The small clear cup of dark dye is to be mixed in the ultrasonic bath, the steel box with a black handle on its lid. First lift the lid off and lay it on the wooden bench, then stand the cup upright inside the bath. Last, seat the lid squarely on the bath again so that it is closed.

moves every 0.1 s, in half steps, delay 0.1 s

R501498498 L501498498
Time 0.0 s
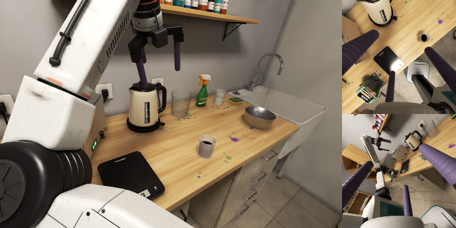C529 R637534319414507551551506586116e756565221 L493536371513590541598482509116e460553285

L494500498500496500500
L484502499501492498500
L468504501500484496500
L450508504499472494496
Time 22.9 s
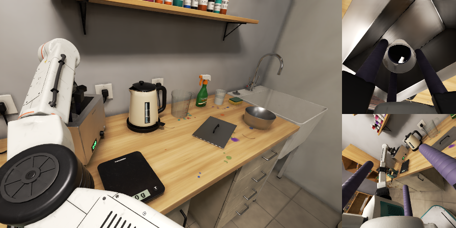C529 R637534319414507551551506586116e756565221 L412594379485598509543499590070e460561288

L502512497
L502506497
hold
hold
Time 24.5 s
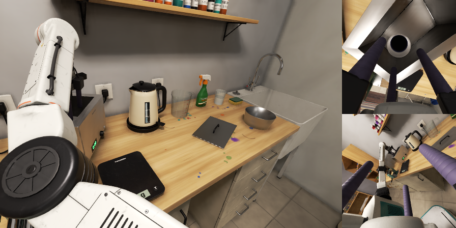C529 R637534319414507551551506586116e756565221 L415579378485598509543498590081e461558290

L564458512
L583468522501498498500
L594478526504496498497
L599488527504494498500
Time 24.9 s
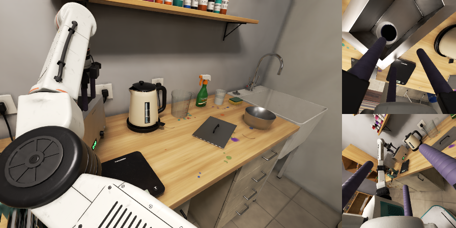C529 R637534319414507551551506586116e756565221 L430571381485598510542497591081e463554291

L601498528503494495500
L600506530504494493500
L598514531506494494492
L598520531506494494500e507502516
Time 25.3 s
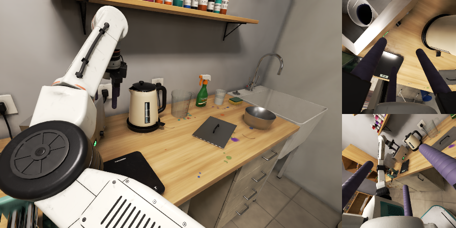C529 R637534319414507551551506586116e756565221 L452572388487598512537493593072e464552292

L598526531506494494497e507504519
L596532532505496496500
L593534532505494496496
L592534530506494494500
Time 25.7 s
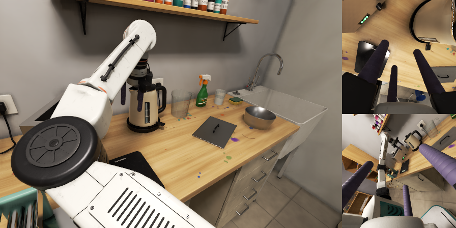C529 R637534319414507551551506586116e756564221 L473578395488598515533490594063e465552295

L592534530506494494496
L591534531506494494500
L593532532506494494496
L594530531508494495500e524494537
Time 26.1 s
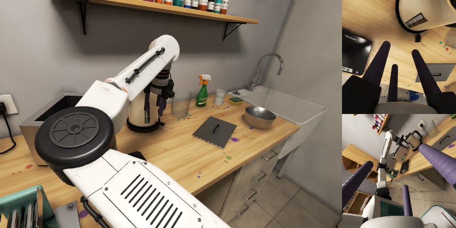C529 R637534319414507551551506586116e756565221 L494586403491598518528485595055e469550300

L594530531508494495497e526498538
L594530531506494494500e531494541
L594528531506494494496e535490541
L593526532508494495500e539490543
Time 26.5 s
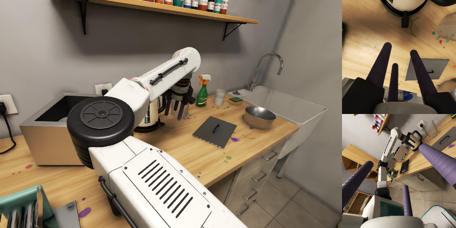C529 R637534319414507551551506586116e756565221 L515593410493597521522481596048e475549308

L593526532507494497496e543492544
L594526531507494497500e547492546
L593524532508494495497e549494545
L595522534506496494500e556496547
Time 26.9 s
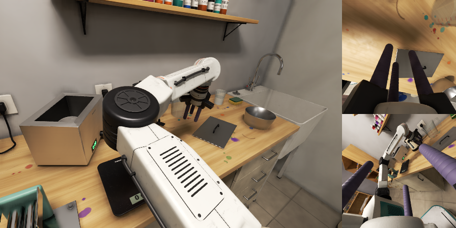C529 R637534319414507551551506586116e756565221 L536600417493597525517476596041e484546318

L595522534505496496500e562500548
L595522534507494497500
L594522531507494497500
L590520530505496496500
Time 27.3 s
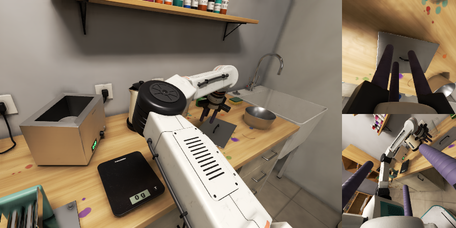C529 R637534319414507551551506586116e756565221 L557606424495596528512473595040e498545328

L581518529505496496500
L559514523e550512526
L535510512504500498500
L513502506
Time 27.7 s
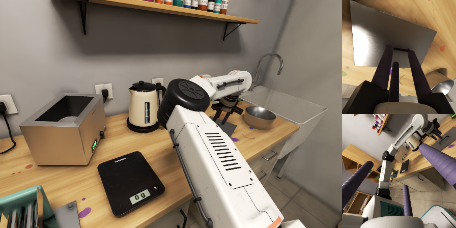C529 R637534319414507551551506586116e756565221 L573610430496595530509471595040e511546335

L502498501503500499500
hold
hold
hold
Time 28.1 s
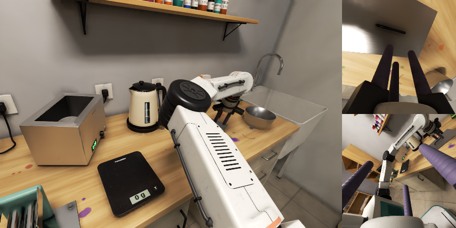C529 R637534319414507551551506586116e756565221 L574610431496595531509470595040e513546336

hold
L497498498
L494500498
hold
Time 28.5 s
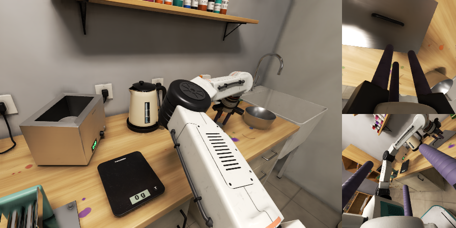C529 R637534319414507551551506586116e756565221 L574610431496595531509470595040e512546336

hold
hold
L488498500
L474500500
L450500501
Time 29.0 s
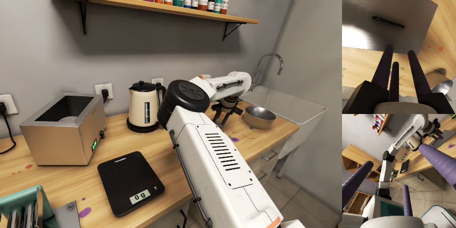C529 R637534319414507551551506586116e756565221 L572610431496595531509470595040e512546336

L431502504500500500497
L429506505e466520490
L437510506
L459522509500500500491
